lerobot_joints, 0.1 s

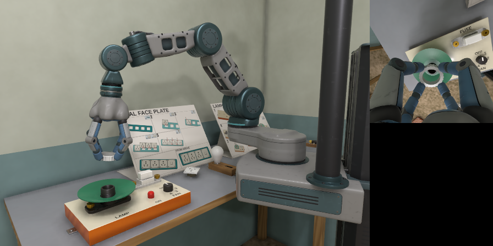R joints 29 -84 32 78 5 64 -130, 492 302 185, 9 7 -99, -100 -1 -9, 49, tips 0 -34 157, 34 0 157, 0 34 157, -34 0 157. Torso joints 590. Base. Camera -25 831 374, 45 -88 -15, -89 -45 -2
{"j1.pos": 29.1, "j2.pos": -84.0, "j3.pos": 31.7, "j4.pos": 77.9, "j5.pos": 4.6, "j6.pos": 64.2, "j7.pos": -130.0, "grip.pos": 31, "thumb_x.pos": 0.0, "thumb_y.pos": -34.2, "thumb_z.pos": 156.5, "index_x.pos": 34.1, "index_y.pos": 0.0, "index_z.pos": 156.9, "middle_x.pos": 0.0, "middle_y.pos": 33.9, "middle_z.pos": 157.1, "ring_x.pos": -34.0, "ring_y.pos": 0.0, "ring_z.pos": 156.7, "t1.pos": 590.3, "forward.pos": 0.0, "left.pos": 0.0, "turn_left.pos": 0.0}

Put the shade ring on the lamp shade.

{"j1.pos": 22.7, "j2.pos": -78.1, "j3.pos": 34.8, "j4.pos": 72.2, "j5.pos": 1.0, "j6.pos": 71.8, "j7.pos": -135.7, "grip.pos": 22, "thumb_x.pos": 0.0, "thumb_y.pos": -26.1, "thumb_z.pos": 153.7, "index_x.pos": 19.7, "index_y.pos": 0.0, "index_z.pos": 151.9, "middle_x.pos": 0.0, "middle_y.pos": 18.1, "middle_z.pos": 151.2, "ring_x.pos": -19.7, "ring_y.pos": 0.0, "ring_z.pos": 151.8, "t1.pos": 590.3, "forward.pos": 0.1, "left.pos": 0.0, "turn_left.pos": 0.0}
